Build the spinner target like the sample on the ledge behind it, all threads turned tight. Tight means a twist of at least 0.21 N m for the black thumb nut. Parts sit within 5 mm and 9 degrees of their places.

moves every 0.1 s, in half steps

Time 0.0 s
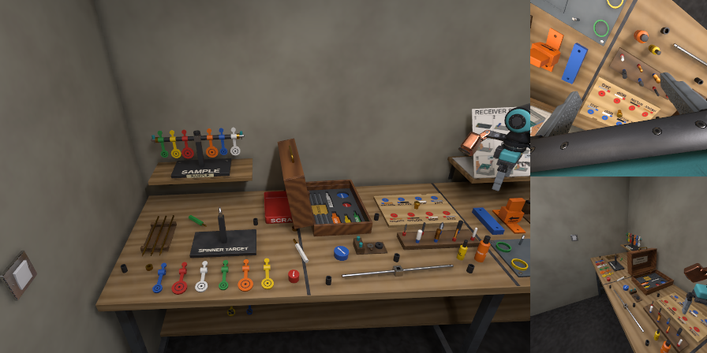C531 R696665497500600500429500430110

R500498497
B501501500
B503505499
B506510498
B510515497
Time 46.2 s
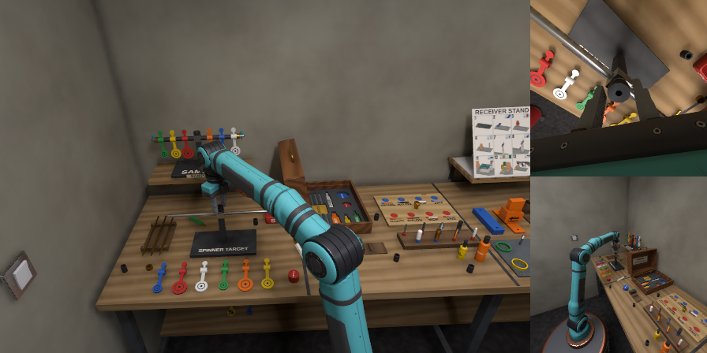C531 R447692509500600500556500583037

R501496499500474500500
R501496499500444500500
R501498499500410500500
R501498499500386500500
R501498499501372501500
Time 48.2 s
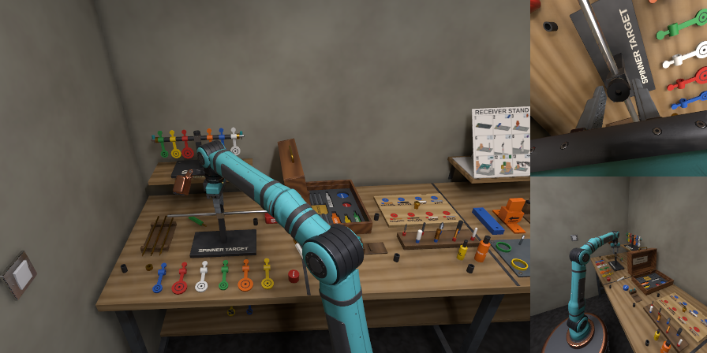C531 R447692509500600501498501400037

R501498499499368499500
R501498499499368499500
R501498499499368499500
R503496497499368501500
R501496499499366501500
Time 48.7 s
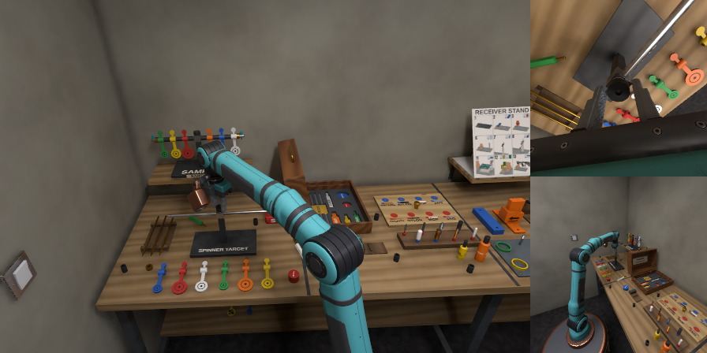C531 R447692509500600500585500447037

R503498500500370500500
R503498500501386499500
R501498499500410497500
R503496497499444499500
R501498499
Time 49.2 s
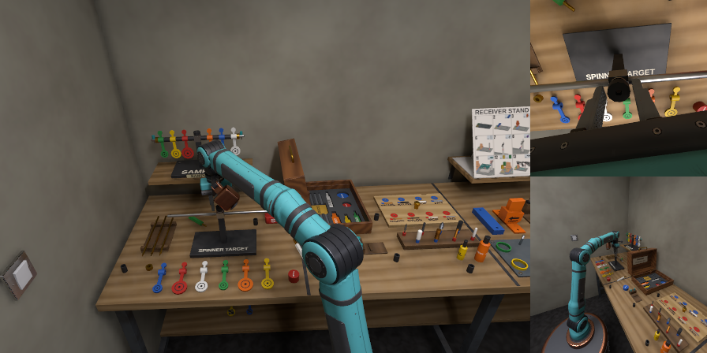C531 R447692509500600500599500516037

hold
R501498499500500500463
hold
hold
hold
R501498499500506500500
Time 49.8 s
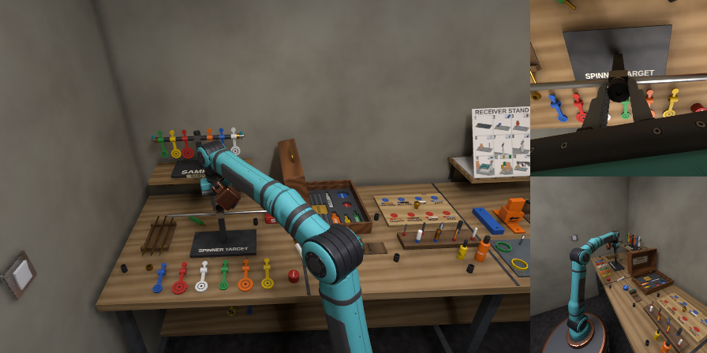C531 R447692509500600500598500519027

R501498499500528500500
R501498499500558500500
R501498499501590501500
R501498499500614500500
R501498499500626500500
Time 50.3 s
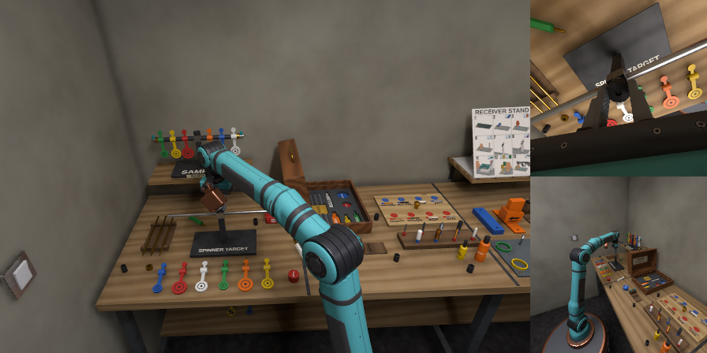C531 R447692509500600500595500470027

R501496499500632500500
R501496499500632500500
R501496499500632500500
R501496499501632499500
R501496499500632500500
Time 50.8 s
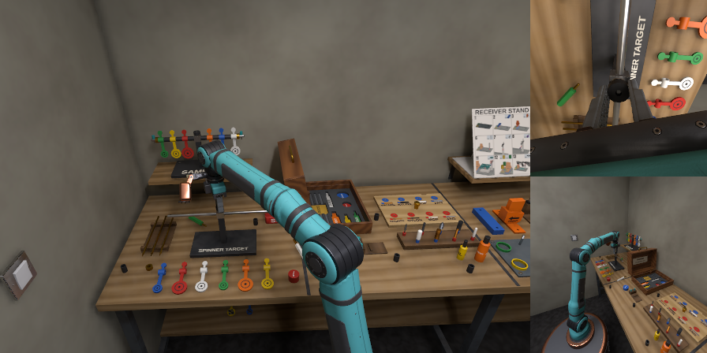C531 R447692509500600500532500405027

R501496499500634500500
R501496499500634500500
R501496499500632500500
R501496499500632500500
R501496499500632500500
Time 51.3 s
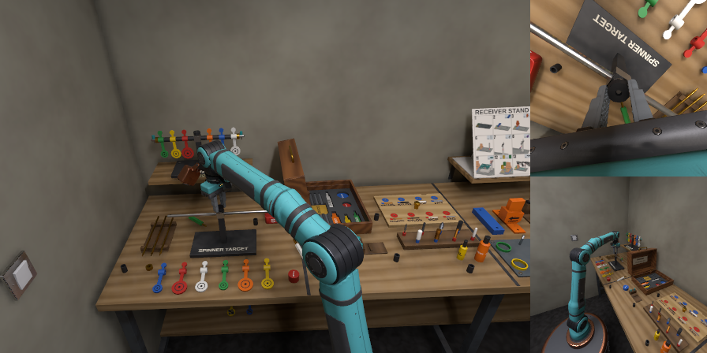C531 R447692509500600500427500432027

R501496499500632500500
R501496499500632500500
R501496499500632500500
R501496499500634500500
R501496499500634500500
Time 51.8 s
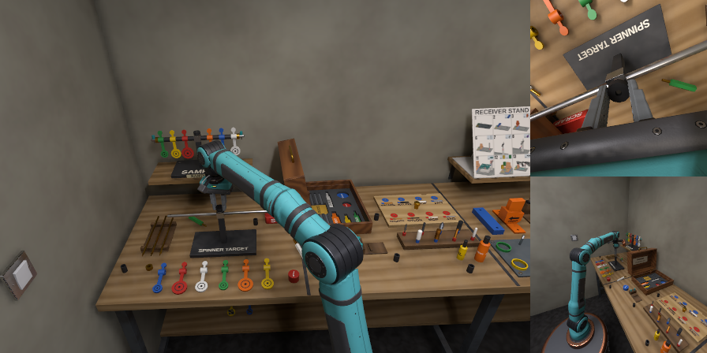C531 R447692509500600500402500518027

R501496499500632500500
R501496499500632500500
R501496499500632500500
R501496499501632499500
R501496499501632499500
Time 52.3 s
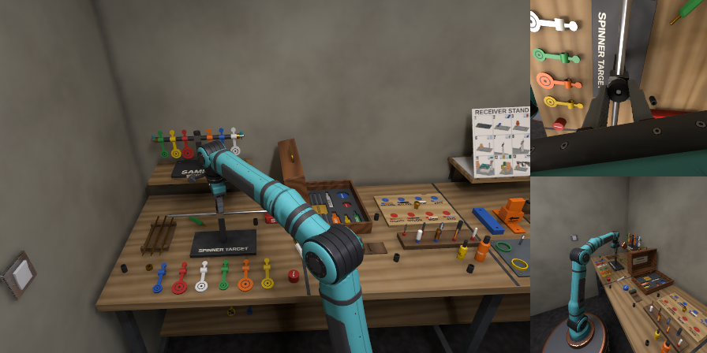C531 R447692509500600500476500597027

R501496499500630500500
R501496499500614500500
R501496499500592500500
R501496499500556500500
hold
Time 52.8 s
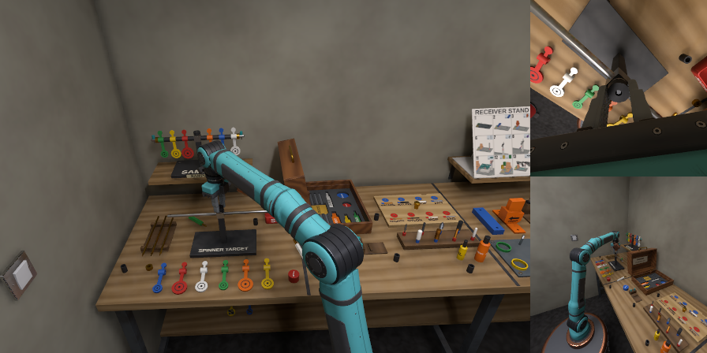C531 R447692509500600500554500584027

hold
hold
R501494499500500500510
hold
hold
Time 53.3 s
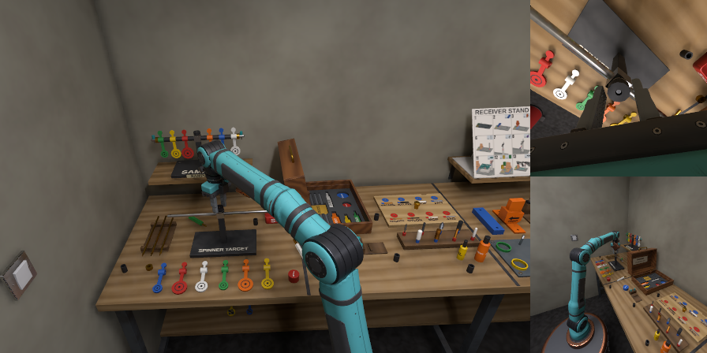C531 R447691509500600500557500582037

hold
R501500499500496500500
R501498499500472500500
R501498499500444500500
R501498499500410500500
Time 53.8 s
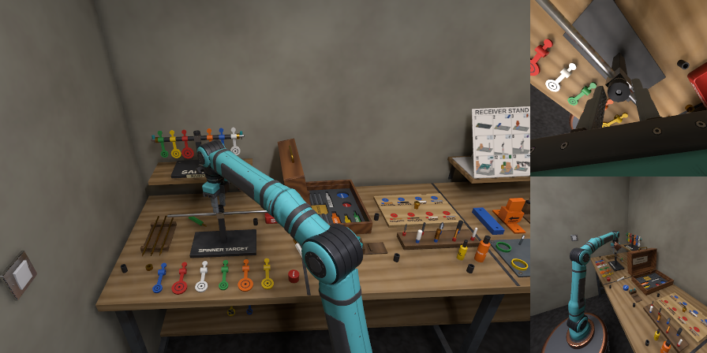C531 R447692509500600499537500593037

R503498497501386501500
R503498497501372501500
R503496497501368501500
R501498499501368499500
R501498499501368499500
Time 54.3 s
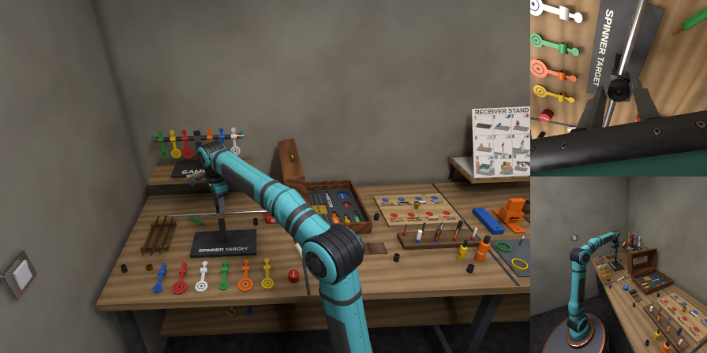C531 R447692509500600500442500582037

R501498499500368500500
R501496499501366501500
R503496500501366501500
R501496499501368501500
R501498499500368500500
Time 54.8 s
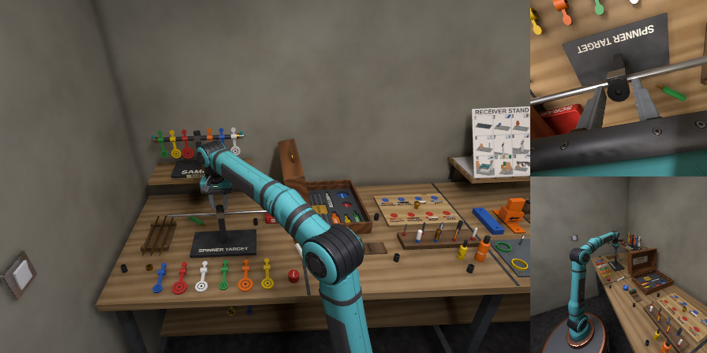C531 R447691509500600500400500491037

R501498499500368500500
R501498499500368500500
R504498499499368501500
R503498500499368501500
R503498500499368501500
